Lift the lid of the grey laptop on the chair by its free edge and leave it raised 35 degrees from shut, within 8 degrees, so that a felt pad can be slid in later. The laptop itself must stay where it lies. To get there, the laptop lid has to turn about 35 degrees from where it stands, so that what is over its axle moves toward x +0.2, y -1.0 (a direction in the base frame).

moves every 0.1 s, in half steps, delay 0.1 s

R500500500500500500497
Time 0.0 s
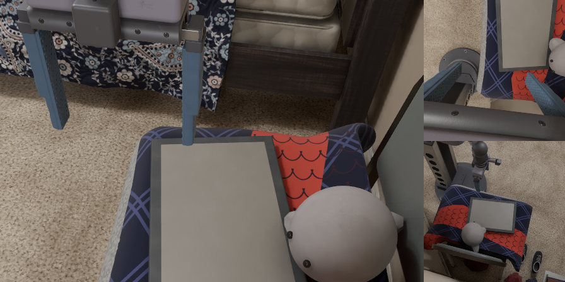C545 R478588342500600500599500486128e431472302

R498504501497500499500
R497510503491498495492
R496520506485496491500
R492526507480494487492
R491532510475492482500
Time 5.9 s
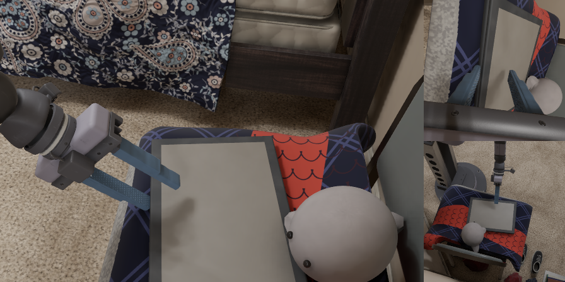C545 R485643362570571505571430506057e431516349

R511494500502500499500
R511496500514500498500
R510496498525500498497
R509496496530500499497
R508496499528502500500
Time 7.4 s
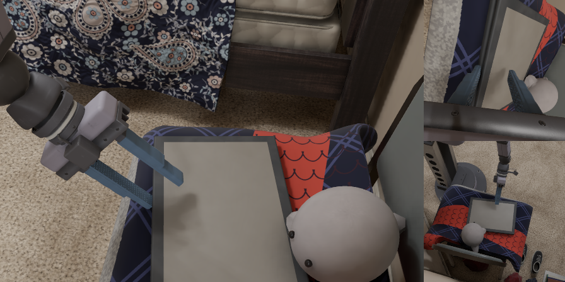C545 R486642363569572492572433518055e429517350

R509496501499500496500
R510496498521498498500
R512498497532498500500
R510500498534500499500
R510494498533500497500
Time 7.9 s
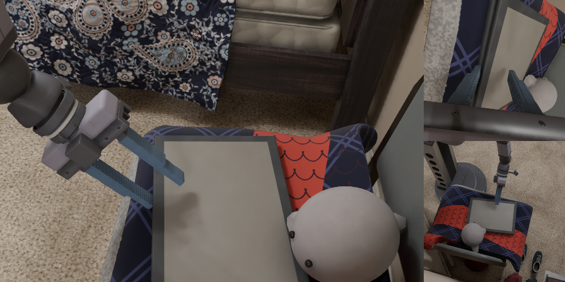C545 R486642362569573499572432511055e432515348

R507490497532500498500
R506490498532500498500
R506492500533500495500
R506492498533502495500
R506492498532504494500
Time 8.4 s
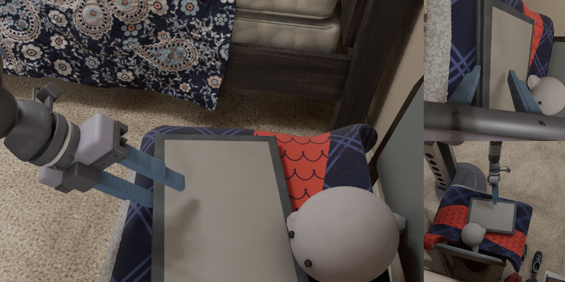C545 R486641361569570519572431491055e437515346

R506492498534504493500
R504492499534504493500
R504494499533506491500
R504494499531506492500
R503494501519504494500
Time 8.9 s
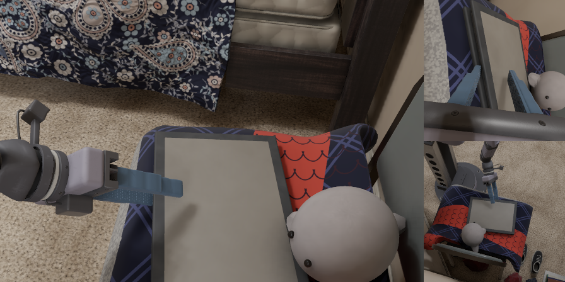C545 R486640360573559534568433471055e440523348

hold
hold
R501494502488504492500
R497492503474508484500
R497490508466508479500
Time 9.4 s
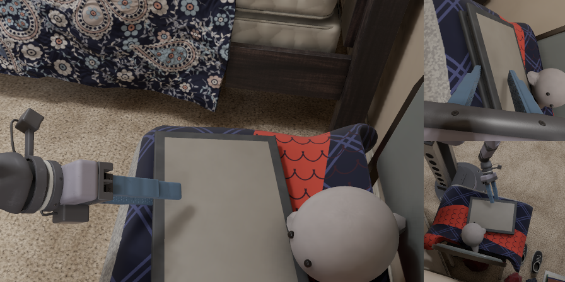C545 R486640359577555532564429469055e434525351

R499490507462506476500
R501492508464506474500
R501492508465506473500
R503494507470504473500
R507496506472502474500
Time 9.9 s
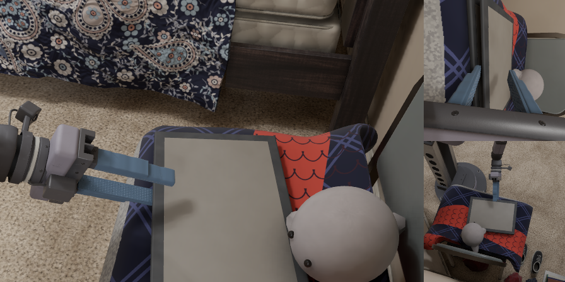C545 R486638361589544510545411494055e421532355

R506498504478500483500
R502500506480494493500
R499498509464486495500
R498498512444478495500
R498502512431474493500
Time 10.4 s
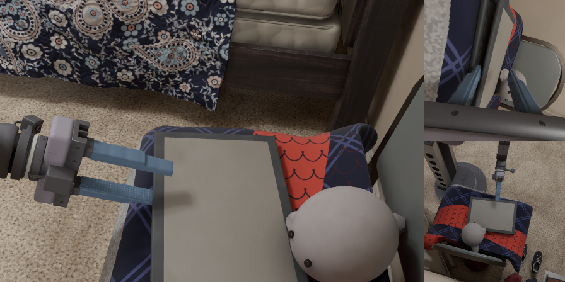C545 R486638363593536505535408519055e419536356

R497504510424472494500
R497506508426472493500
R497508503438476495500
R499502498475490497500
R501496493515506500500
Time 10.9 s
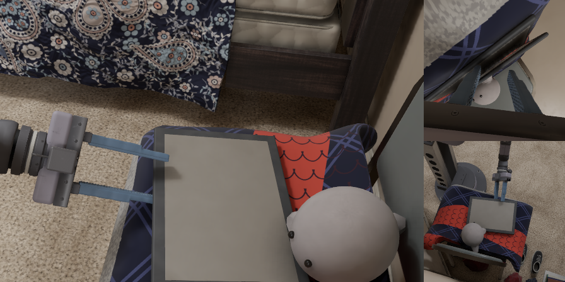C545 R485639366593536506519438576054e417537356

R502490488551520503500
R498488486574528507496
R490494485579530509500
R481498486575528511492
R474506489556522510500
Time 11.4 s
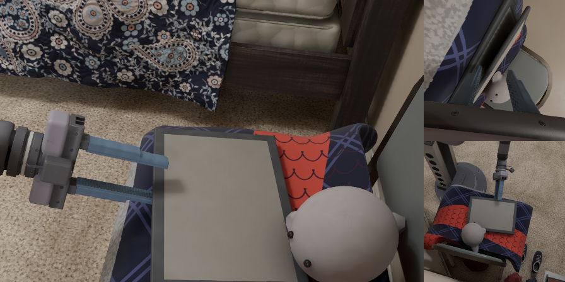C545 R483638363593537506534410527042e416534356

R471514492533514506480
R470520495515506505500
R475524497505502502478
R482524499500500500500
R488520498
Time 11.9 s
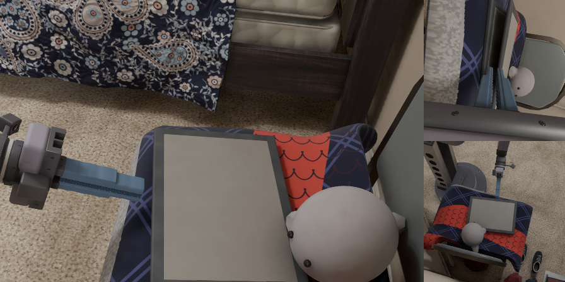C545 R476642361592539506539408503000e410538357

hold
R500502500
hold
hold
R512500502
R525502503
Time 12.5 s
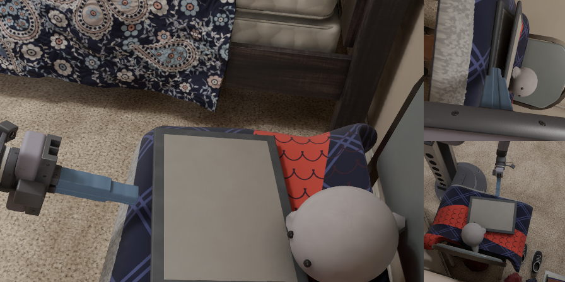C545 R476644361592539506539408504000e411540357

R527502502
R525500503
R522502502
R520504501
R511498500501500491500
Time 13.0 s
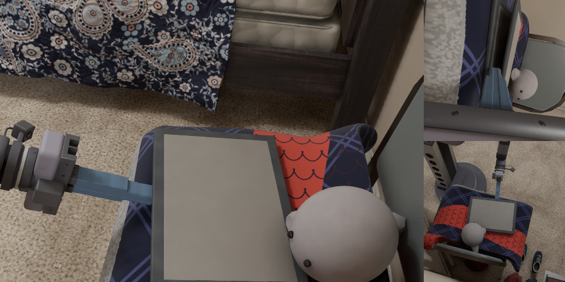C545 R482645362592539506539408504000e417540356

R504490500501500482513
R503484501500500485500
R503480501501500491526
R504480500
R507482501500500500520
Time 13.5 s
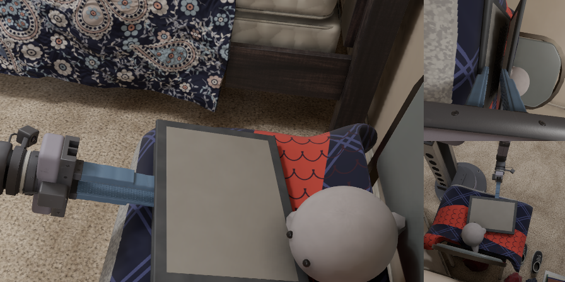C545 R484642362595530506530405504026e416543357

R509478501500500500500
R509482501500500504520
R512478502500500504500
R511484500500500506519
R511484500500500504500
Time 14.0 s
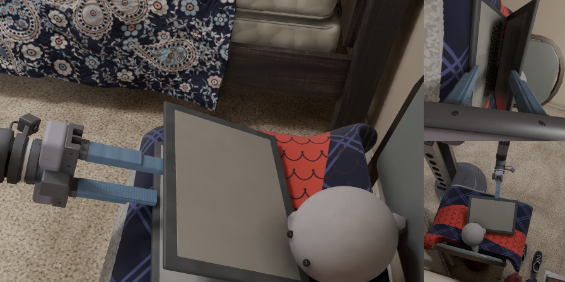C545 R486636362594533506533406504075e419535356

R511488500499500507515
R510488503
R509492501500500504512
hold
hold
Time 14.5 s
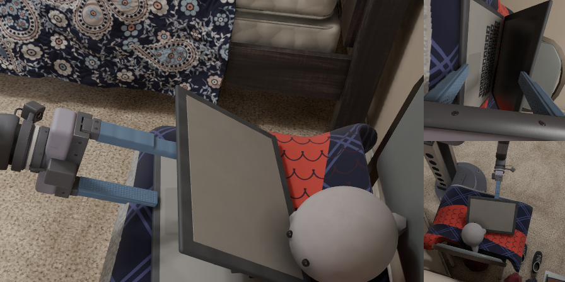C545 R488633362592538506538407504101e421530355

hold
R500500500500500500493
R494498500
R478492500
R460488497
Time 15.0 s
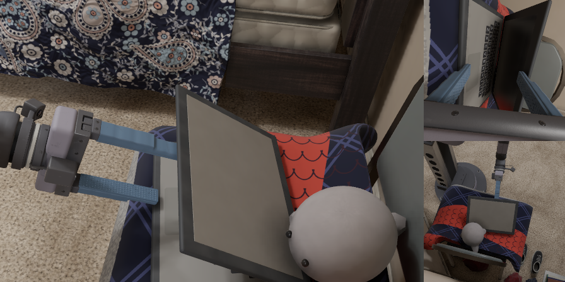C545 R487633362592538506538408504094e421529355

R442480495
R433474495
R433472495
R439474494
R451478496
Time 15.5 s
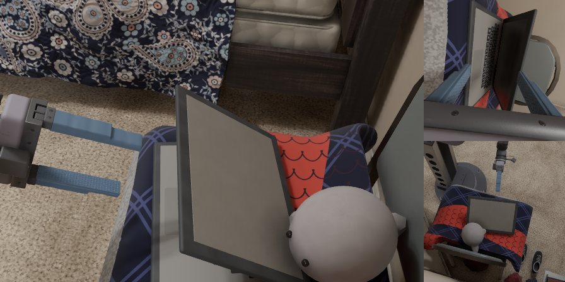C545 R472627361592538506538407504094e406523355

R467484498
R485492500
hold
hold
hold
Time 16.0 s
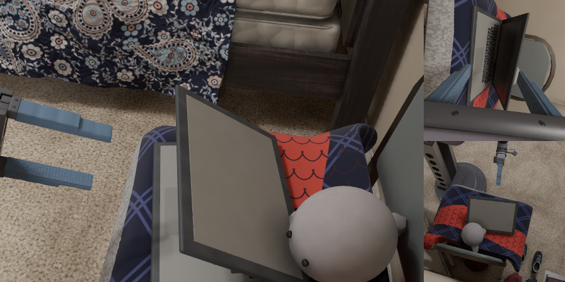C545 R465623361592538506538407504094e399520354

hold
hold
hold
hold
hold
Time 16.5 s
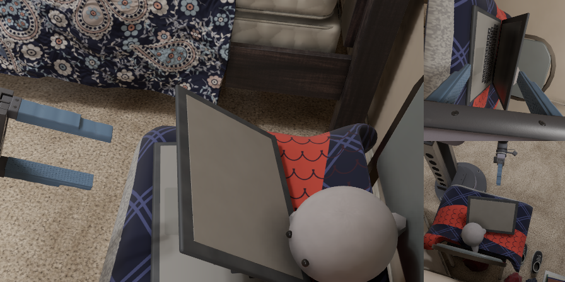C545 R465623361592538506538407504094e399520354

hold
hold
hold
hold
hold
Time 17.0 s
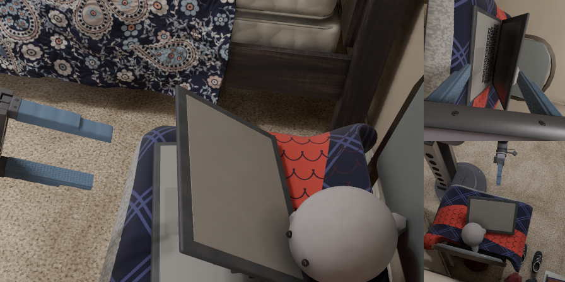C545 R465623361592538506538407504094e399520354

done
